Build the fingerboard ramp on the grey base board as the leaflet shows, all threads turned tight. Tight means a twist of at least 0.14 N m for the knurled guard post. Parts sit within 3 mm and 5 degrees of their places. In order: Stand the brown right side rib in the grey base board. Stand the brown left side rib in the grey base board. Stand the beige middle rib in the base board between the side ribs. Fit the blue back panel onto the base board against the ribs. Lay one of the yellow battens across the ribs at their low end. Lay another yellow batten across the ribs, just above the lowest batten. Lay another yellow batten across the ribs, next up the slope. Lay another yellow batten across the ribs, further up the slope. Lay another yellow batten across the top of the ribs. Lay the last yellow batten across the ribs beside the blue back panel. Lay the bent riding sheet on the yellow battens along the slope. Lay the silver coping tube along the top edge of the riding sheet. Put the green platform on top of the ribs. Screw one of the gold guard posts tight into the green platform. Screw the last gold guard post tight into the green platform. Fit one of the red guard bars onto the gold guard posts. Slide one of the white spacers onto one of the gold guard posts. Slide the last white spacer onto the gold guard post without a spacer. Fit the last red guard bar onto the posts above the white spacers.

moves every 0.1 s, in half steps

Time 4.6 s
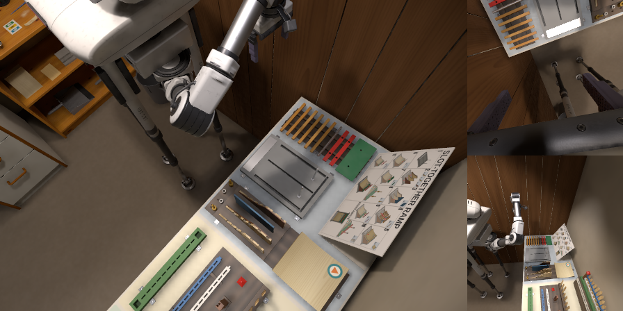C566 R513665402500600499426499433110e461650340

B519519500
B514514500
B509509500
hold
hold
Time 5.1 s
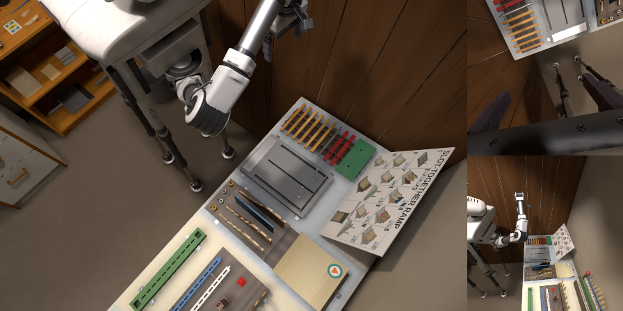C566 R520665402500600499426499433110e470650340

hold
hold
hold
hold
hold
R497514472500500500460
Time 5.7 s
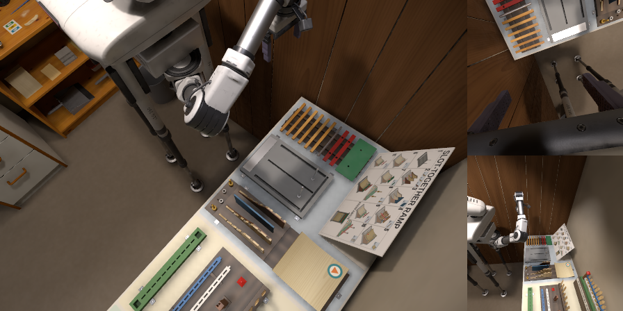C566 R520665402500600499426499433110e470650340

R494532441500498500460e466532465
R491552419500496500460e454548453
R488564415e451560449
R489570413500498500500e437552455
R491572413500498500460e413526470
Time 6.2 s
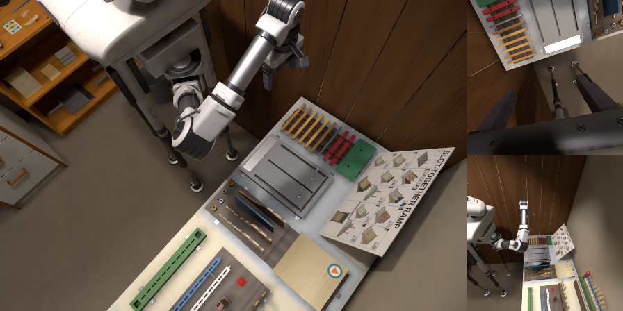C566 R518678382500600500428500431084e458662328

R489572413498498500460e411522478
R489570413498496500460e418524483
R491572413e427530486
R491572413500498500500e428522492
R491572413500498500500e435522494
